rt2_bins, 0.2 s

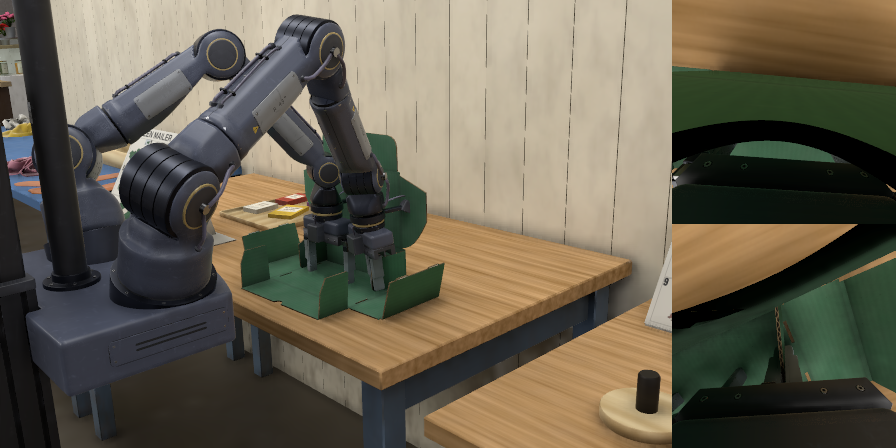R 535 -105 19, 12 -3 -99, -27 -96 -1, 3. L 522 30 15, 1 0 -100, 4 -100 0, 110. Base. Camera -398 -1141 531, 60 75 -27, 77 -63 -4

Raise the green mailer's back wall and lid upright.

0 128 128 127 128 128 128 246 128 128 128 128 128 128 0 128 128 128
